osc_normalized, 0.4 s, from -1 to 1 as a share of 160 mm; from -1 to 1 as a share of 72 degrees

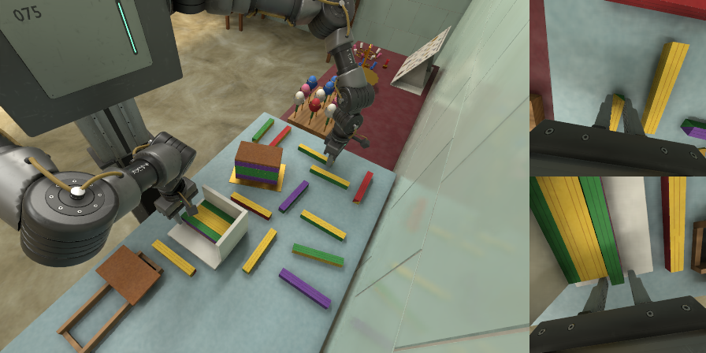R 288 5 47, 0 0 -100, 22 -98 0, 36. L 445 547 22, 0 0 -100, 17 -99 0, 19. Base. Camera 708 -108 741, -41 45 -79, 69 72 5

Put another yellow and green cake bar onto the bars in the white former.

[-0.075, -0.013, -0.001, 0.000, 0.000, 0.000, 0.35, 0.001, 0.001, 0.109, 0.000, 0.000, 0.000, 0.72, 0.000, 0.000, 0.000]
